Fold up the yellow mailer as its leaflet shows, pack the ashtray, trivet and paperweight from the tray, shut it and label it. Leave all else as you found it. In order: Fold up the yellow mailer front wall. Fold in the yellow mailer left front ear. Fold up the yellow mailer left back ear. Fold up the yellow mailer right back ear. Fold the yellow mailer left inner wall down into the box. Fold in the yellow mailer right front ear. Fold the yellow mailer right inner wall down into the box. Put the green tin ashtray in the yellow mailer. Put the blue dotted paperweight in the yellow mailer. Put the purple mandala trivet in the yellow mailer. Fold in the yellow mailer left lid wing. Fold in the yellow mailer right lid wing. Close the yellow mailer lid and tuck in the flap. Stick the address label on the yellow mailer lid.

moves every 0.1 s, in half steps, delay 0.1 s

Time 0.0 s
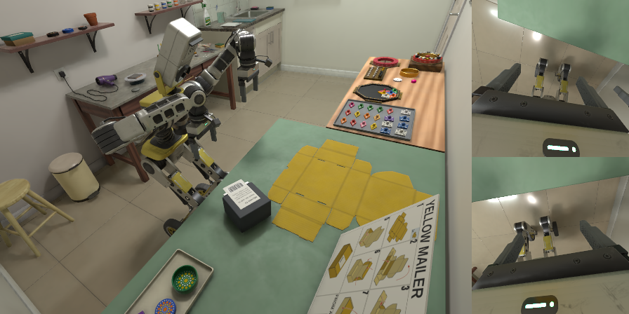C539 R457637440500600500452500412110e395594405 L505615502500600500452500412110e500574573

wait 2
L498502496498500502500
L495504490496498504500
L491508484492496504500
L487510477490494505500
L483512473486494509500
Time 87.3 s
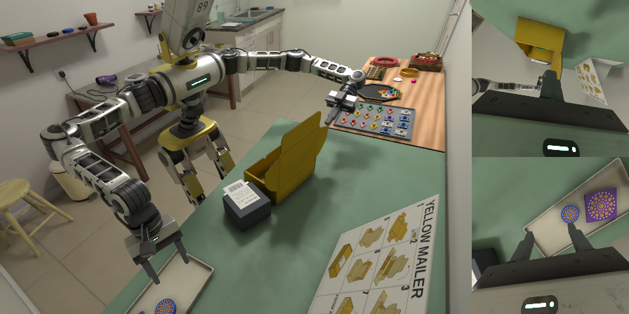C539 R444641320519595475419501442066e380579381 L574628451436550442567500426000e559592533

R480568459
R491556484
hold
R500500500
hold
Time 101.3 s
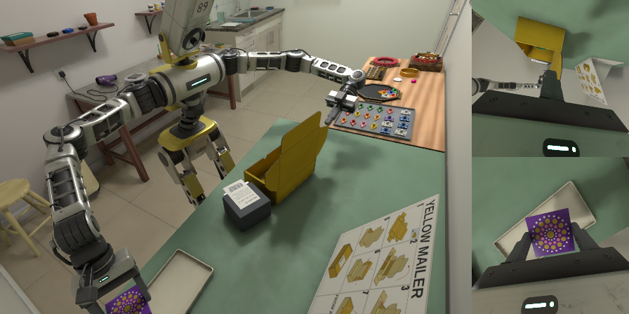C539 R428641307519594471417499444078e377580383 L575628451436550442567500426000e559593533

R558500587
R560502587
R558502587
R558500587
R560500587
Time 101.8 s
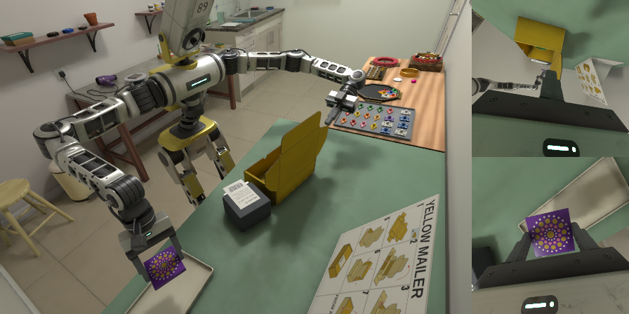C539 R443641330519594471417500444078e373579384 L574628451436550442567500426000e559593533

R558502587
R558502587e522488491
R558500587e535484488
R558500585e543482486
R558502585
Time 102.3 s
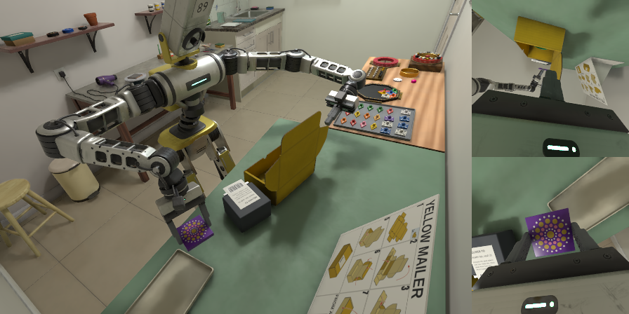C539 R458641351519594471417500444078e378577382 L574628451436550442567500426000e559592533

R558500585500500500500
R558500587
R558500585
R560500583e580480492
R566502579e590480497
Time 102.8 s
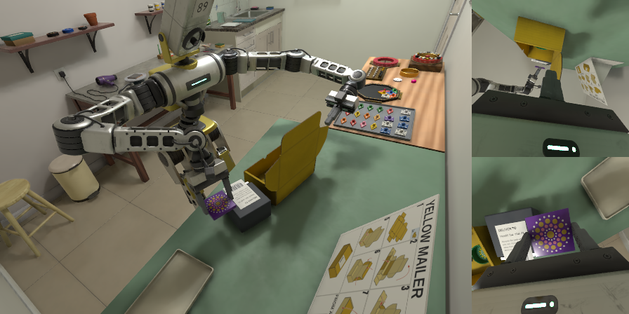C539 R473641373519594471417499444078e394573378 L575628451436550442567500426000e559592533

R570500574e594486501
R575500570e598492507
R579500566e601492515
R581502566e601494523
R581500566e597498529
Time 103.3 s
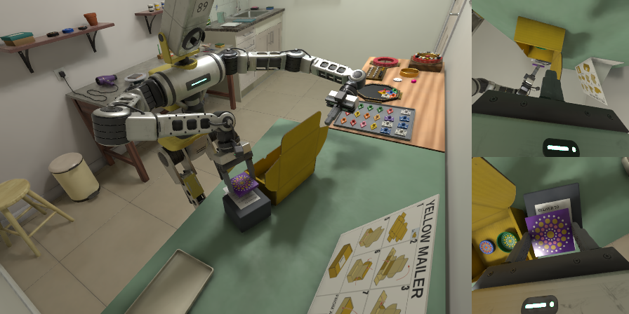C539 R495641395519594471417499444078e425569381 L574628451436550442567500426000e559593533

R579500564e592502535
R579502564e590506541
R577514562e586514544
R569532558e576524544
R544564536e553538531
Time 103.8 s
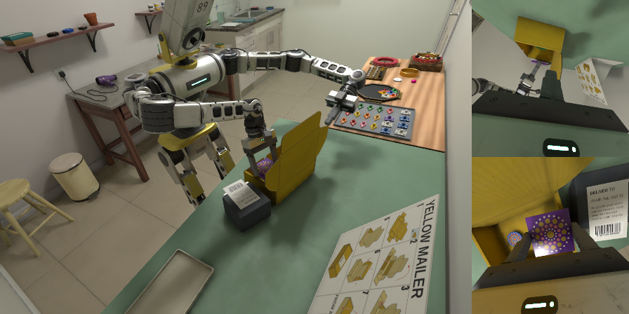C539 R516644412518594471417499444078e449572392 L575628451436550442567500426000e559592533

R517586515
R504576502
R500548500
R498528498
R498516498
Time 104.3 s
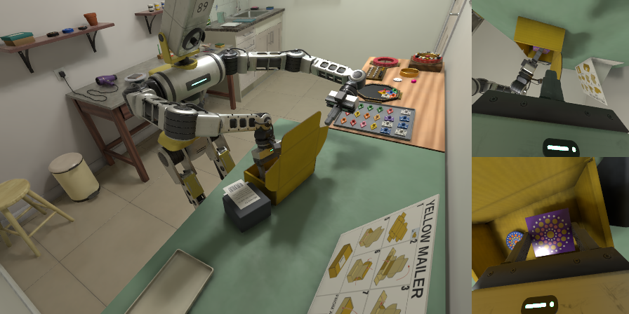C539 R520660415519594471417499444078e454582394 L575628451436550442567500426000e559592533

R498512498
R498512498500500502511
hold
hold
hold
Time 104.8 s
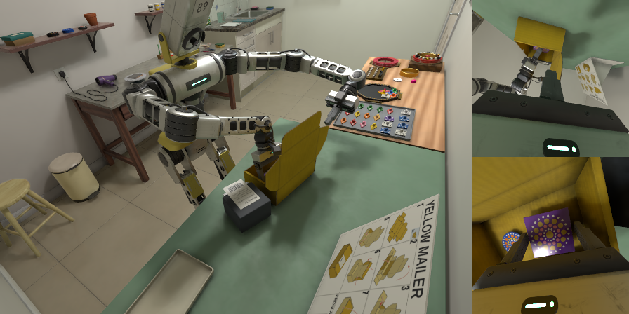C539 R520662415518594472418499443089e454583394 L575628451436550442567500426000e559593533

hold
hold
hold
R500454500
R500410500500498500500e484444493
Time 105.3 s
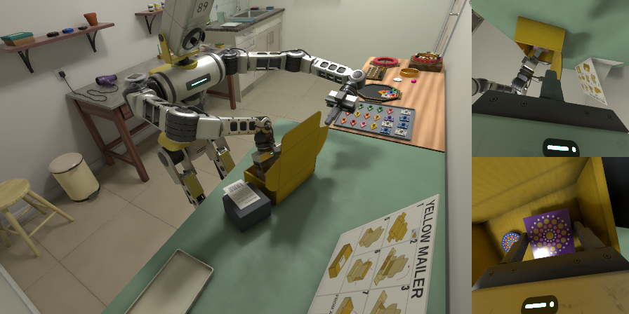C539 R520661415518594471418499443089e454582394 L575628451436550442567500426000e559593533

R502396502500492498500e480438493
R500410502498484496500e478448493
R498428500496476496500
R500442500496468494500
R500452502496464494500
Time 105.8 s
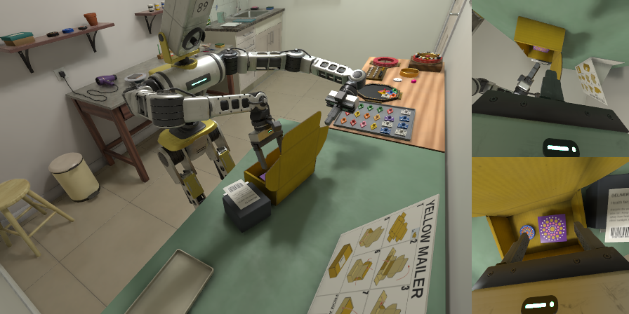C539 R520636415527593474429501430089e447568391 L575628451436550442567500426000e559592533

R500452500494464494500
R500452502494464494500
R500452502496462492500
R498452500496462492500
R498450500496464494500e465482488
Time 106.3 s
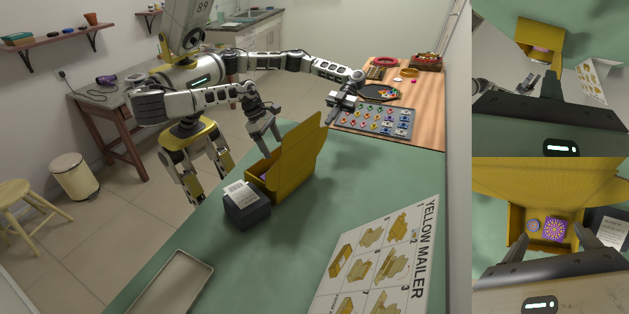C539 R520623415541589481457501410089e437564387 L575628451436550442567500426000e559592533

R500450502496464494500e466482490
R500450500496464494497
R500452498494464494500
R502452498494464492495
R504452498496464492500
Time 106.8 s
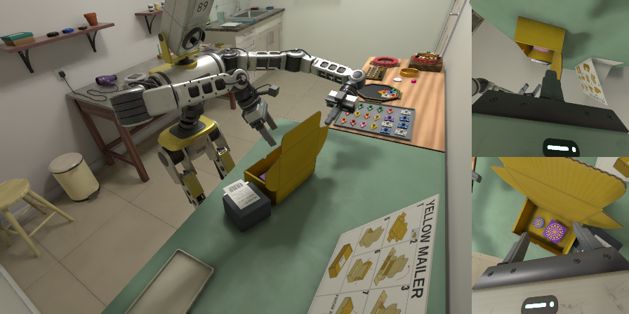C539 R520610415551586493489499401081e429561384 L575628451436550442567500426000e559592533

R504452496496464494493
R506452492496462494500
R508454490494462494494
R513458485494464492500
R519462479496464492494 L500500496
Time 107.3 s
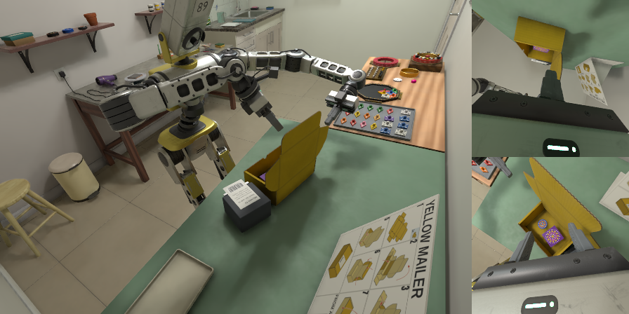C539 R522597413556582508523494403068e425563382 L574628451436550442567500426000e559592533

R523470473496464494500 L505500478500490500500
R528478469494462494494 L512500459500482500500e498514492
R532486468494462492500 L514500451502478500500e497520490
R534492466494464492494 L515500449502476500500
R534496464494464492500 L514500451500476500500
